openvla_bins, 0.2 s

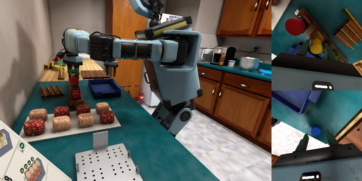R -217 -137 1314, -8 94 33, -93 -19 31, 58. L -361 -80 878, -7 94 34, -85 -24 47, 48. Base. Camera 378, 7 -94 -32

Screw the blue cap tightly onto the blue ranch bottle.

128 128 128 128 128 128 134 128 128 129 133 49 100 111 128 128 128
